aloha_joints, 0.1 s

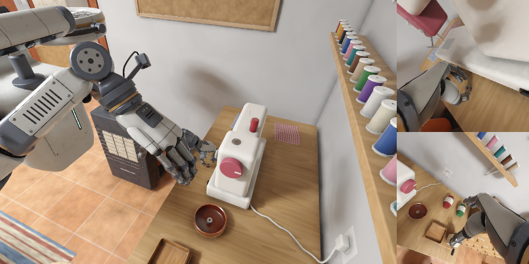R joints 109 24 -69 77 -110 99 -131, 529 -79 453, 0 0 -100, 100 0 0, 96, tips 15 -12 123, 21 106 124, 4 106 125, -13 107 122, -28 104 102. L joints 21 29 -21 89 -4 -86 71, 490 329 40, 3 4 -100, -57 -82 -5, 31, tips 14 -24 124, 24 -70 126, 6 -70 125, -10 -40 66, -22 -39 60. Torso joints 581. Camera 703 -331 774, -29 72 -63, 92 39 2
[0.360, 0.514, -0.360, 1.555, -0.068, -1.504, 1.247, 0.32, 0.014, -0.024, 0.124, 0.024, -0.070, 0.126, 0.006, -0.070, 0.125, -0.010, -0.040, 0.066, -0.022, -0.039, 0.060, 1.897, 0.412, -1.201, 1.350, -1.912, 1.728, -2.285, 1.00, 0.015, -0.012, 0.123, 0.021, 0.106, 0.124, 0.004, 0.106, 0.125, -0.013, 0.107, 0.122, -0.028, 0.104, 0.102, 0.581]

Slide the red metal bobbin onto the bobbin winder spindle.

[0.355, 0.513, -0.361, 1.549, -0.071, -1.494, 1.251, 0.32, 0.014, -0.024, 0.124, 0.024, -0.070, 0.126, 0.006, -0.070, 0.125, -0.010, -0.040, 0.066, -0.021, -0.039, 0.060, 1.897, 0.412, -1.201, 1.350, -1.912, 1.729, -2.285, 1.00, 0.015, -0.012, 0.123, 0.021, 0.106, 0.124, 0.004, 0.106, 0.125, -0.013, 0.107, 0.122, -0.028, 0.104, 0.102, 0.581]
